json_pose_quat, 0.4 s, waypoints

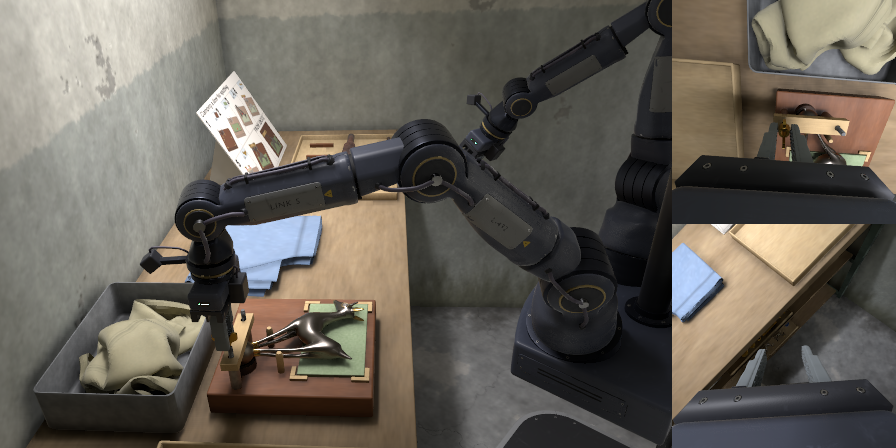R 452 -107 156, 52 10 -85, -5 -99 -14, 50. L 425 634 148, 0 0 -100, 60 -80 0, 18. Base. Camera -190 1022 731, 60 -64 -49, -75 -67 -5
{"right": {"position": [0.452, -0.107, 0.156], "rotation": [0.063, -0.961, 0.044, -0.267], "gripper": 0.050}, "left": {"position": [0.425, 0.634, 0.148], "rotation": [0.001, -0.949, -0.314, -0.003], "gripper": 0.018}, "base": [0.000, 0.000, 0.000]}

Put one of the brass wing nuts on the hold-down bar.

{"left": {"position": [0.420, 0.630, 0.146], "rotation": [0.001, -0.949, -0.315, -0.003], "gripper": 0.000}}
